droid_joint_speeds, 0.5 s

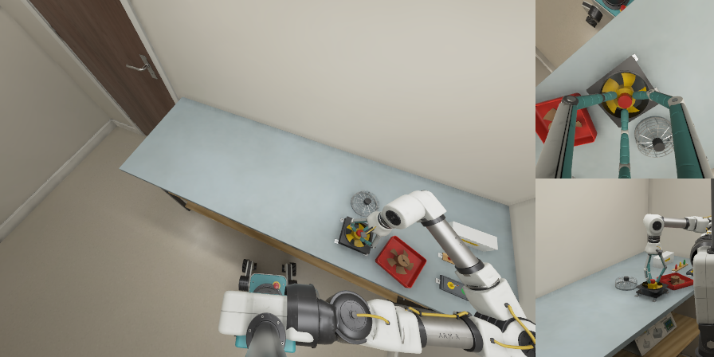R joints 84 96 -70 127 -84 96 -153, 325 -377 80, 0 0 -100, 100 8 0, 35, tips 0 -24 200, 21 12 200, -20 11 199. Torso joints 280. Base. Camera 121 -6 934, 45 4 -89, 8 -100 -1

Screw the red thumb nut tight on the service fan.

[0.05, -0.01, -0.05, -0.01, 0.00, 0.01, 0.02, 0.84, 0.000, 0.010, 0.000, -0.008, -0.005, 0.000, 0.006, -0.003, 0.000, 0.000, 0.000, 0.000, 0.000]
